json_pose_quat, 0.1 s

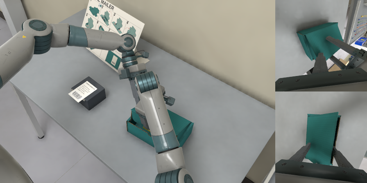R 649 20 117, 21 1 -98, -98 -5 -21, 92. L 645 92 144, -35 -59 -73, 7 -79 61, 0. Base. Camera 101 -368 1038, 50 43 -75, 65 -76 -1
{"right": {"position": [0.649, 0.020, 0.117], "rotation": [0.079, -0.721, 0.685, -0.073], "gripper": 0.092}, "left": {"position": [0.645, 0.092, 0.144], "rotation": [0.322, 0.929, -0.026, -0.181], "gripper": 0.000}, "base": [0.000, 0.000, 0.000]}

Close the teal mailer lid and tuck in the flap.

{"right": {"position": [0.648, 0.020, 0.117], "rotation": [0.080, -0.720, 0.685, -0.073]}, "left": {"position": [0.644, 0.092, 0.142], "rotation": [0.323, 0.928, -0.026, -0.182]}}
